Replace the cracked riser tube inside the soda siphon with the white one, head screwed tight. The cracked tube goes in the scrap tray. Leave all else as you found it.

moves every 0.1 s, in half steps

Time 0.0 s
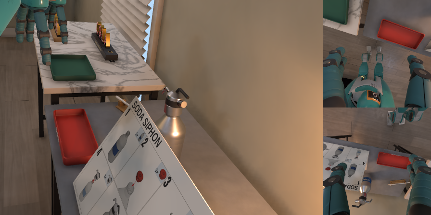C527 R436563432500600501442499582126t500425646i512574647m488574647e431541367 L429579514500600500558500418126t500575645i512426647m488426647e378545564

hold
B501499501
B503495502
B506490504
B510485505
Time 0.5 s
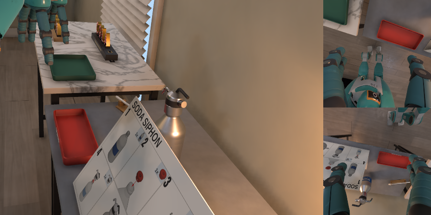C527 R438563432500600501442499581126t500425646i512574647m488574647e434541366 L430579513501600500558500419126t500575645i512426647m488426647e379545563

B513480507
B516476509
B518472511
B519469512
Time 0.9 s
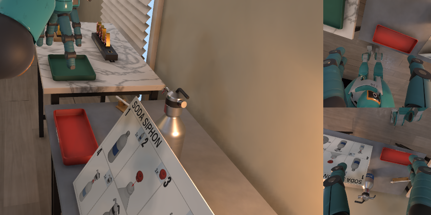C527 R451563431500600501440499580126t500425646i512574647m488574647e448541365 L440579511500600500560500420126t500575645i512426647m488426647e388545560

B521467513
B523465513
B523465513
B523464514
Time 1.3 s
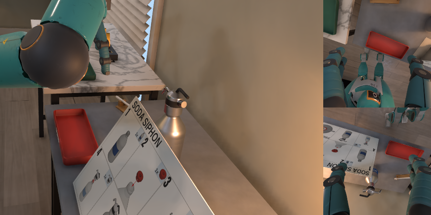C527 R469563429500600501436499577126t500425646i512574647m488574647e469541363 L455579509500600500563500423126t500575645i512426647m488426647e401545555

B523464514
B523465513
B521468512
B519470512
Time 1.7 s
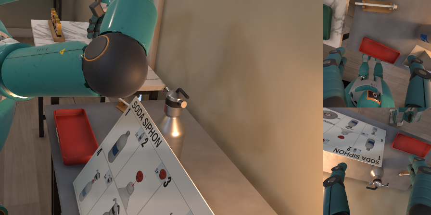C527 R488563427499600501433499575126t500425646i512574647m488574647e489541362 L471579507500600500567500425126t500575645i512426647m488426647e414545551

B518473511
B515477509
B512481507
B510485505
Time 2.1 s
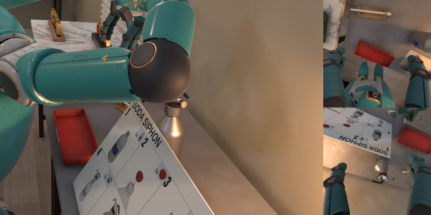C527 R500563427499600501431499573126t500425646i512574647m488574647e504541362 L481579507500600500569500427126t500575645i512426647m488426647e423545549

B507490504
B503495502
hold
hold
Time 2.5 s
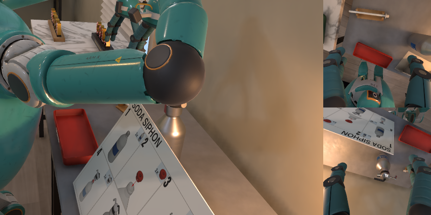C527 R503563427499600501431499572126t500425646i512574647m488574647e508541362 L483579506500600500569500428126t500575645i512426647m488426647e426545548

hold
hold
Rt500501500i500499500m500499500 Lt500499500i500501500m500501500
R501502508500496498500t500509500i500491500m500491500 L500500500501502496500t500497501i500502501m500502501
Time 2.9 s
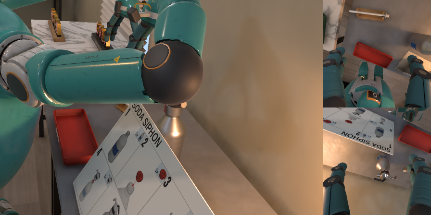C527 R503563427500600501430499572126t500426646i512573647m488573647e507540362 L483579506501600500569500428126t500574646i512427647m488427647e425545549

R499506520500490498500t500512500i500488500m500488500 L500502498499506492500t500489504i500508503m500508503e489490509
R503510541499482496500t500511500i500489500m500489500 L503506496498512486500t500498501i500502501m500502501e482488516
R508512558497474494500t500508499i500490499m500490499 L507510493499516480500t500491503i500507502m500507502
R514512558497468495500t500506500i500489500m500489500 L514520490499518476500t500485503i500512503m500512503
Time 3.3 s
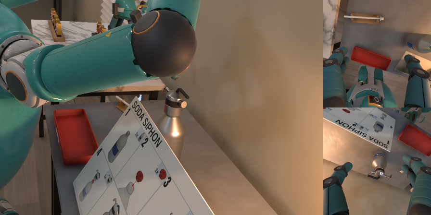C527 R504565435502600499422502563104t500439646i512559647m488559647e502528364 L484580505511599499563493422120t500569648i512431648m488431648e422544551

R515510551499464496500t500506500i500489500m500489500 L520524487500520472500t500480503i500515503m500515503
R517508541500462498500t500506500i500488500m500488500 L527532481500522472500t500508496i500495497m500495497
R518506533500462500500t500507500i500490500m500490500 L529536478498522469500t500509497i500494498m500494498
R517504526498462500500t500508500i500496500m500496500 L527540477498522469500t500516495i500489496m500489496
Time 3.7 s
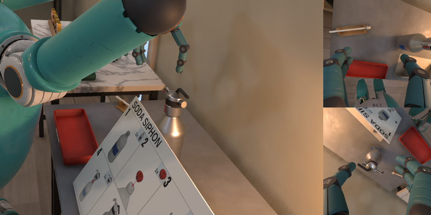C527 R508567445504600499408504539082t500446646i512546647m488546647e498518372 L490587501532595496546481414111t500564648i512436649m488436649e420551555

R515502524498462500500t500508500i500496500m500496500 L527542477500522472500
R515502522500464500500t500508500 L528544475500522472500
R518504519500464500500t500503500i500493500m500493500 L528548473498522471500e492560511
R516504514498464500500t500500499i500499500m500499500 L526548473498522471500
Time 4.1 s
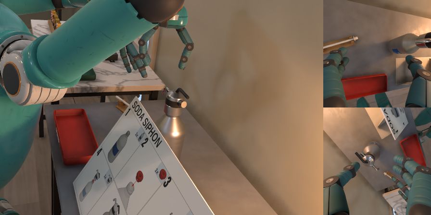C527 R512568450504600499400504507069t500454646i512540647m488540647e498514378 L498598495552584487523472407124t500571645i512430647m488430647e418565558

R516502516498464502500t500499500i500499500m500499500 L524546475498524471500
R514500514500462502500t500511499i500494499m500494499 L519546476498524471500
R515502512500462502500t500503500i500502500m500502500 L517546476498524471500
R515502510498464502500 L517544476498524471500
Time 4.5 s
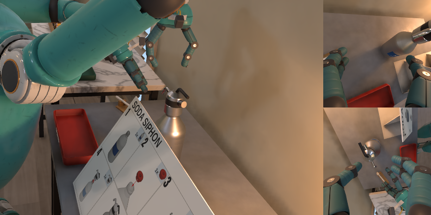C527 R514568453503600499402503482061t500460645i512538646m488538646e499514380 L502606490564573477502469405124t500571645i512430647m488430647e416574560

R515502510498464500500 L515542478496524471500
R515502508500462500500i500502500m500502500 L511540479496524471500
R515502506500462502500 L511538481498522471500
R513502506500464502500 L510534483498522471500
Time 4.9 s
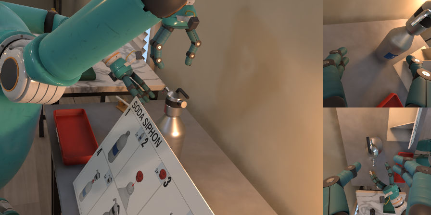C527 R518568455503600499411502455068t500457645i512542647m488542647e500514382 L505615485573558464478469407124t500571645i512430647m488430647e410587560

R513502506500464502500 L508532483496524473500
R513502506500464502500 L506528485496524473500
R514504504500464502500 L508526487496524473500
R514504504500462502500e511510506 L508522487496524471500
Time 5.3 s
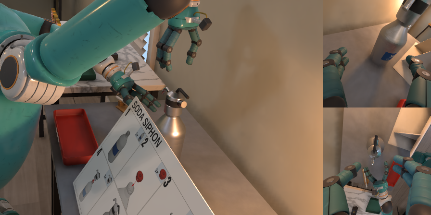C527 R521569456502600500426501432068t500457645i512542647m488542647e501515384 L507621481575542449456474414124t500571645i512430647m488430647e406594560

R512506504500462502500 L506520487496522471500
R512506502500464502500 L506518487496522473500
R510506501500464502500 L508514487496524473500
R508510501500466500500 L510510489496524471500
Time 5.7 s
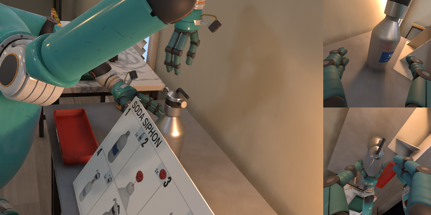C527 R523570456500600500449500414068t500457645i512542647m488542647e503517385 L508625478572524434436484425124t500571645i512430647m488430647e409591560

R508512501500470500500 L509508491498522473500
R504508501500478500500 L507506491497520475500e528492484
R502504500500488500500 L507504491497518477500e523504481
R500502500500494500500 L505502495498514484500
